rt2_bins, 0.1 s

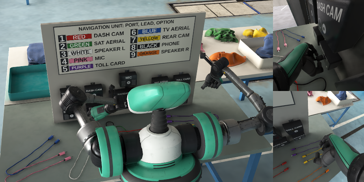R 459 -388 263, 11 40 -91, 62 -74 -26, 12, tips 17 28 106, 18 66 107, 6 43 75, -10 40 66, -21 39 60. L 604 170 62, 53 1 -85, 1 -100 0, 12, tips 17 -28 106, 17 -67 108, 6 -44 69, -10 -41 63, -21 -39 57. Base. Camera -889 367 1272, 79 -23 -57, -25 -97 3

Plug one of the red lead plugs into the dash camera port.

0 128 128 128 128 128 128 223 128 128 128 128 128 128 128 128 128 128 128 128 128 128 128 127 128 128 128 128 128 224 129 128 128 128 128 128 128 128 128 128 128 128 128 128 128 128 128 128
